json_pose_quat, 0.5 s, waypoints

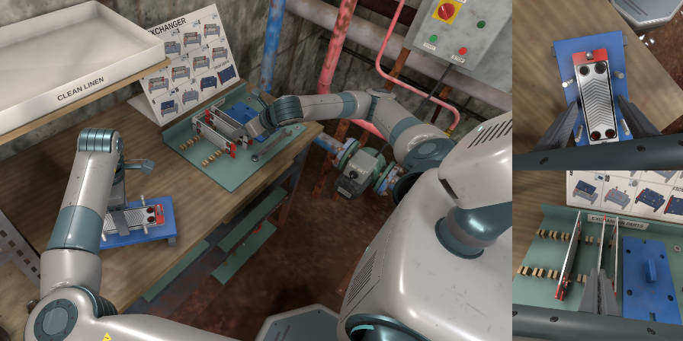R 615 -373 58, 63 -12 -77, -19 -98 0, 2. L 690 76 68, 0 0 -100, -69 72 0, 76. Base. Camera 231 381 848, 24 -61 -75, -87 -48 11
{"right": {"position": [0.615, -0.373, 0.058], "rotation": [0.034, 0.936, -0.088, 0.339], "gripper": 0.002}, "left": {"position": [0.690, 0.076, 0.068], "rotation": [0.000, 0.372, -0.928, -0.001], "gripper": 0.076}, "base": [0.000, 0.000, 0.000]}

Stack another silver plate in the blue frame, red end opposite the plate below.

{"right": {"position": [0.617, -0.366, 0.116], "rotation": [0.016, 0.938, -0.085, 0.336], "gripper": 0.000}, "left": {"position": [0.690, 0.069, 0.109], "rotation": [-0.002, 0.366, -0.931, 0.011]}}
